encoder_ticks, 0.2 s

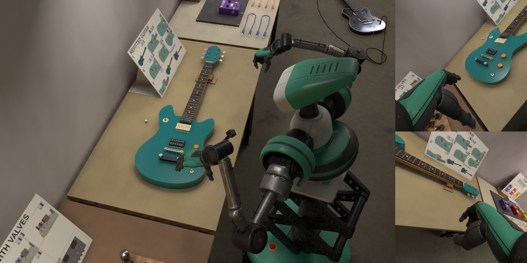R joints 120 97 -88 129 76 -76 39, 462 -362 139, 0 -2 -100, 99 -11 0, 20, tips 15 22 124, 15 71 125, 6 43 74, -10 40 66, -21 39 59. L joints 0 70 73 128 92 -113 20, 337 418 257, 0 0 -100, -100 0 0, 96, tips 15 12 123, 21 -106 124, 4 -106 125, -13 -107 122, -28 -104 102. Torso joints 143. Base. Camera -158 1123 1400, 38 -56 -74, -84 -54 -3
3412,3156,1051,3521,2910,1189,2493,20,15,22,124,15,71,125,6,43,74,-10,40,66,-21,39,59,2050,2843,2878,3499,3093,766,2273,96,15,12,123,21,-106,124,4,-106,125,-13,-107,122,-28,-104,102,143,0,0,2048

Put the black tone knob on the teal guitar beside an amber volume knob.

3411,3158,1050,3518,2911,1191,2490,20,15,22,124,14,71,125,6,43,74,-10,40,66,-21,39,59,2050,2846,2877,3501,3094,767,2276,96,15,12,123,21,-106,124,4,-106,125,-13,-107,122,-28,-104,102,143,3,-19,2066
